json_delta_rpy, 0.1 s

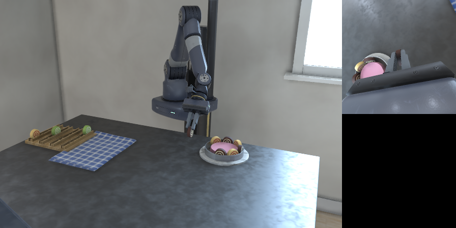R 415 401 862, 65 22 -73, 32 -95 0, 14. Base. Camera 1459 1218 1376, -71 -63 -33, -67 74 1

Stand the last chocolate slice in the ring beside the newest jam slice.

{"arm": {"position": {"x": -11.1, "y": 13.9, "z": -1.8}}}
